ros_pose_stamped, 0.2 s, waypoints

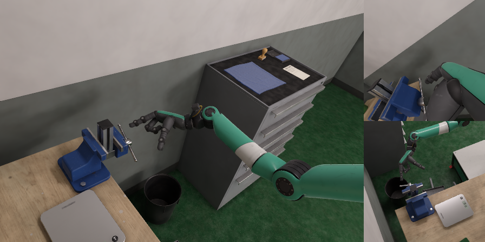R 838 187 972, -3 92 -39, 99 -2 -13, 108, tips 24 -38 140, 30 130 153, 8 50 80. Camera 273 660 1691, 49 -59 -64, -64 -74 18
pose: {position: {x: 0.8379, y: 0.1871, z: 0.9716}, orientation: {x: -0.619, y: -0.557, z: -0.355, w: 0.424}}
gripper: {position: 0.1079}
thumb: {thumb_x: 0.0236, thumb_y: -0.0382, thumb_z: 0.1404}
index: {index_x: 0.0298, index_y: 0.1300, index_z: 0.1534}
middle: {middle_x: 0.0077, middle_y: 0.0502, middle_z: 0.0799}

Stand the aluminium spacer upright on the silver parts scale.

pose: {position: {x: 0.8400, y: 0.1905, z: 0.9780}, orientation: {x: -0.622, y: -0.562, z: -0.352, w: 0.417}}
gripper: {position: 0.0868}
thumb: {thumb_x: 0.0216, thumb_y: -0.0082, thumb_z: 0.1534}
index: {index_x: 0.0298, index_y: 0.1240, index_z: 0.1544}
middle: {middle_x: 0.0067, middle_y: 0.0652, middle_z: 0.1309}
